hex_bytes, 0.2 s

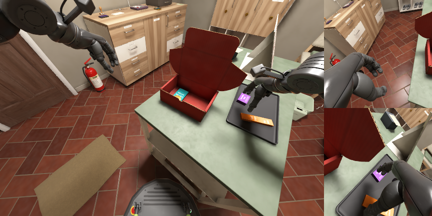R 371 340 314, -1 100 -1, 35 1 94, 94, tips 15 -8 124, 24 101 125, 7 102 125, -10 40 66, -21 39 60. L -191 223 382, 26 96 1, 0 1 -100, 31, tips 15 -23 125, 24 -70 125, 6 -70 126, -10 -41 66, -21 -39 59. Base. Head 0 41. Camera 442, 0 78 62, 100 0 0

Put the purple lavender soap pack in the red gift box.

7739A28488057F79C2057800800800800800800800800800800800800800800800800800800800800800AB1800800800800800800800800800800800800800800800800800800800800
